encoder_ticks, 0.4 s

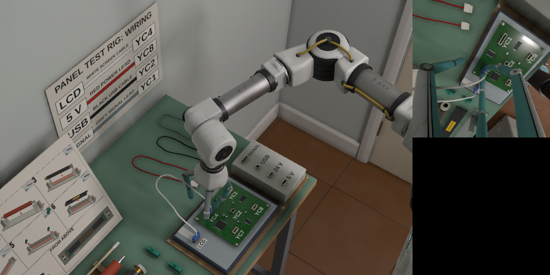R joints 91 30 -99 91 -95 81 71, 540 -49 70, 7 -2 -100, -98 16 -8, 45, tips 0 -51 199, 14 12 202, -14 11 202. Torso joints 385. Base. Camera 142 731 1437, 29 -56 -78, -89 -46 0
3087,2384,926,3082,971,2964,2859,45,0,-51,199,14,12,202,-14,11,202,385,0,0,2048

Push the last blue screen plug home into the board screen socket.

3087,2384,926,3080,972,2966,2858,32,0,-52,200,-4,15,198,2,16,199,384,0,0,2048
